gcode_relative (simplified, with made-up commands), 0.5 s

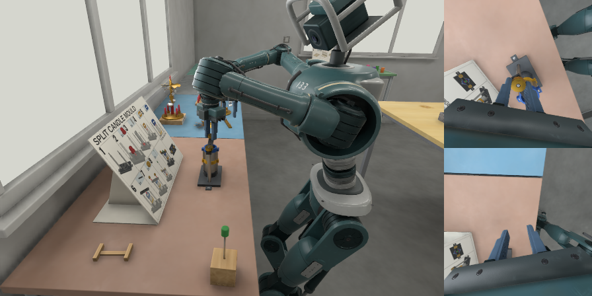R 380 -297 172, -1 1 -100, -92 -39 0, 38. L 420 -82 157, 0 -2 -100, -82 58 -1, 27. Base. Camera 216 826 558, 15 -89 -44, -98 -18 2

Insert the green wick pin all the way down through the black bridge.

T2 G91 G1 X-0.1 Y-0.6 Z0.0 A0.3 B-0.6 C-58.9 S20.6
